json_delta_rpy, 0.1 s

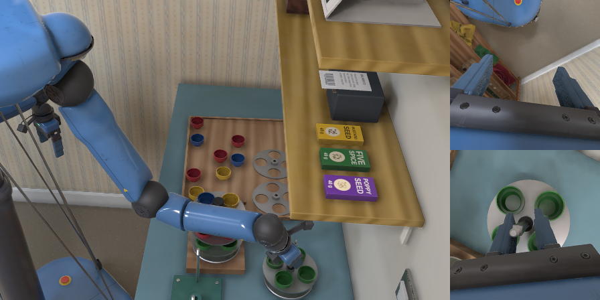R 413 -688 937, 49 -8 -87, -17 -99 0, 30. L 181 207 906, 1 0 -100, 0 100 0, 94. Base. Camera -373 -1149 2085, 55 52 -65, 71 -70 5

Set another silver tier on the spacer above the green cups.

{"right": {"position": {"x": 0.1, "y": -0.1, "z": 6.3}}}
